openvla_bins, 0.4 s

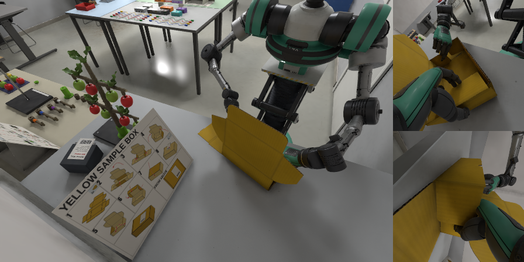R 153 46 835, -48 88 -3, 76 40 -52, 0, tips 14 45 123, 16 56 126, 7 45 63, -10 43 56, -22 42 51. L 329 131 724, 6 63 78, 68 54 -49, 59, tips 15 -10 124, 24 -84 126, 6 -84 126, -10 -39 65, -22 -39 58. Base. Camera 1497, -6 -66 -75

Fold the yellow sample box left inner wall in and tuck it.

127 127 127 124 127 130 0 128 128 128 128 128 128 128 128 128 128 128 128 128 128 128 129 130 129 160 104 145 151 128 126 128 128 128 128 128 129 127 128 127 129 128 128 129 128 128 128
